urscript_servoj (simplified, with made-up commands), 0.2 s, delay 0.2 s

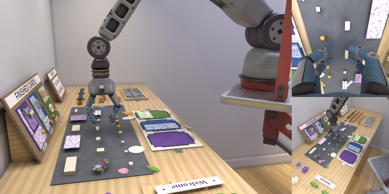R joints -38 51 95 0 35 -5, 715 362 57, -1 -1 -100, 74 68 -1, 43, tips 18 -30 146, 18 29 147, -18 29 146, -18 -29 147. Torso joints 484. Base. Camera 142 1018 351, 50 -83 -24, -86 -52 0
servoj([-0.6565, 0.8862, 1.6564, -0.0085, 0.6137, -0.0814])
rq_move(169)
set_thumb([0.018, -0.030, 0.146])
set_index([0.018, 0.029, 0.147])
set_middle([-0.018, 0.029, 0.146])
set_ring([-0.018, -0.029, 0.147])
set_torso([0.484])
set_base([0.000, 0.000, 0.0000])

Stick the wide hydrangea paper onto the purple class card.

servoj([-0.7628, 1.0312, 1.3339, -0.0003, 0.7859, 0.0172])
set_index([0.018, 0.029, 0.146])
set_middle([-0.018, 0.030, 0.147])
